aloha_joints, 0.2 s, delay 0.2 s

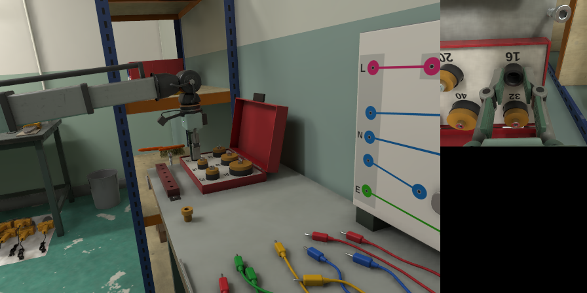R joints -3 93 159 159 0 -94 4, 825 43 41, 0 0 -100, 1 100 0, 26. Torso joints 524. Camera 611 -871 310, 30 92 -26, 94 -33 -8
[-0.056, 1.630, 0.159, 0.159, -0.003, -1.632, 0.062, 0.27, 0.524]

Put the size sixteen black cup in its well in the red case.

[-0.056, 1.628, 0.159, 0.159, -0.003, -1.630, 0.062, 0.38, 0.524]
